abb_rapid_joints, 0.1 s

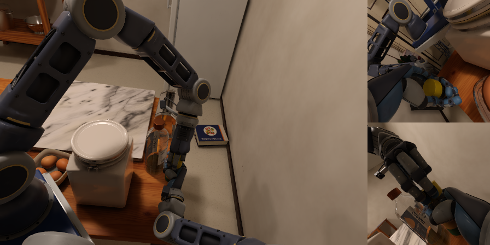R joints 45 86 42 133 -63 -63 48, 597 50 884, 10 99 10, 99 -11 1, 0, tips 19 46 85, 18 54 106, 4 26 79, -8 32 84. L joints 11 42 28 101 10 67 -136, 592 9 917, -1 0 -100, 81 59 -1, 33, tips 3 -16 103, 21 -60 105, 6 -63 105, -9 -36 47. Torso joints 522. Camera 227 -305 1487, 58 48 -66, 72 -68 13
T_ROB_R: MoveAbsJ [44.5,86.2,42.0,132.8,-63.5,-62.9,47.8], vmax, fine, tool0;
T_ROB_R: g_MoveTo 0.0;
T_ROB_R: Set_thumb [19.0,46.2,85.3];
T_ROB_R: Set_index [18.3,54.3,106.0];
T_ROB_R: Set_middle [4.2,26.5,78.9];
T_ROB_R: Set_ring [-8.0,32.1,84.4];
T_ROB_L: MoveAbsJ [11.4,41.5,27.9,100.7,10.5,66.9,-135.6], vmax, fine, tool0;
T_ROB_L: g_MoveTo 32.9;
T_ROB_L: Set_thumb [3.4,-16.1,103.5];
T_ROB_L: Set_index [21.5,-60.1,104.9];
T_ROB_L: Set_middle [6.1,-63.3,105.2];
T_ROB_L: Set_ring [-8.8,-35.9,47.2];
Set_torso [522.4];

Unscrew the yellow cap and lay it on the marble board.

T_ROB_R: MoveAbsJ [44.2,86.2,42.1,133.3,-62.1,-63.4,46.6], vmax, fine, tool0;
T_ROB_R: Set_thumb [21.3,66.2,68.8];
T_ROB_R: Set_index [17.5,47.1,104.1];
T_ROB_R: Set_middle [4.2,22.2,74.2];
T_ROB_R: Set_ring [-7.1,29.1,82.2];
T_ROB_L: MoveAbsJ [14.1,39.0,27.6,105.1,17.5,59.2,-130.1], vmax, fine, tool0;
T_ROB_L: g_MoveTo 18.3;
T_ROB_L: Set_thumb [19.4,-53.2,89.5];
T_ROB_L: Set_index [17.9,-42.1,99.4];
T_ROB_L: Set_middle [5.1,-43.3,98.2];
T_ROB_L: Set_ring [-8.7,-35.9,47.2];
